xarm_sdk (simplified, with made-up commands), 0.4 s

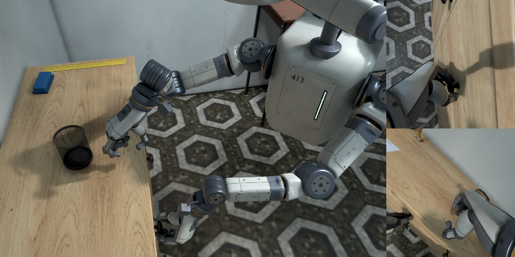R 488 -315 294, 5 8 -100, 87 -50 0, 25, tips 16 19 106, 16 74 108, 6 44 74, -10 40 66, -21 39 59. L 531 -204 83, 18 -86 -48, -50 -50 71, 28, tips 15 -22 124, 21 -65 126, 4 -66 126, -12 -66 122, -28 -69 109. Camera 830 117 909, -59 -40 -71, -56 83 0
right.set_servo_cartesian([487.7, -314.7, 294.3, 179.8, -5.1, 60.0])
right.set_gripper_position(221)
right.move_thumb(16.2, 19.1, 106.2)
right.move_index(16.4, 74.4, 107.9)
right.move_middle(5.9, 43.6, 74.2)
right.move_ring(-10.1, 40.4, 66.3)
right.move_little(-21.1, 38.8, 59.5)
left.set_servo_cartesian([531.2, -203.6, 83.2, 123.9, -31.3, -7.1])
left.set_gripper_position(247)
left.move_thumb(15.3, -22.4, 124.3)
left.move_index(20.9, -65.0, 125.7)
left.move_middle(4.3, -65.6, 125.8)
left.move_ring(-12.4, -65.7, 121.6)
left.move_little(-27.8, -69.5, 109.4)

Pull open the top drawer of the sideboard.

right.set_servo_cartesian([487.7, -314.6, 294.1, 179.9, -5.1, 60.0])
right.move_thumb(16.4, 19.4, 106.7)
right.move_index(16.8, 74.2, 108.0)
right.move_middle(5.9, 43.9, 74.8)
right.move_ring(-10.2, 40.4, 66.0)
right.move_little(-21.6, 38.5, 60.0)
left.set_servo_cartesian([531.1, -203.4, 82.8, 123.9, -31.3, -7.1])
left.set_gripper_position(87)
left.move_thumb(16.3, -41.0, 120.4)
left.move_index(21.0, -54.9, 123.1)
left.move_middle(4.2, -60.4, 124.1)
left.move_ring(-12.4, -58.1, 121.7)
left.move_little(-27.9, -60.0, 109.4)
